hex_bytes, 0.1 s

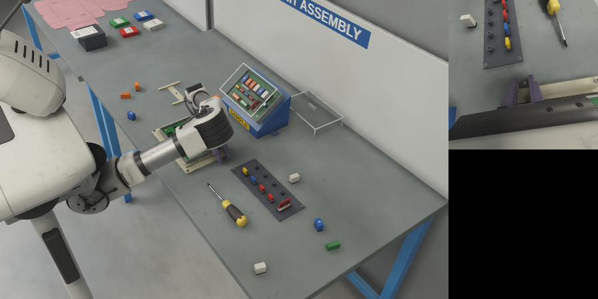R -17 1026 1078, 38 74 -55, -82 0 -57, 22. Base. Camera 1044, -1 68 74, 100 1 0

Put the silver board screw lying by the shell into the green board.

800808807800800800FED800800800
